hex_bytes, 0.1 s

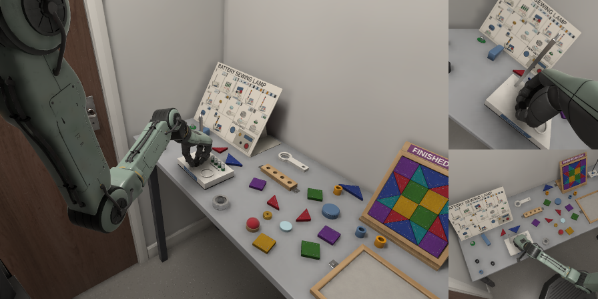R -93 650 922, -2 100 6, 72 -3 69, 15, tips 18 38 148, 32 71 150, 8 72 149, -13 52 67. Base. Camera 704, 1 54 84, 100 -2 0

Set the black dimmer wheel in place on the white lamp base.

80180280B800800800FFB800800800800800800800800800800800800800800800
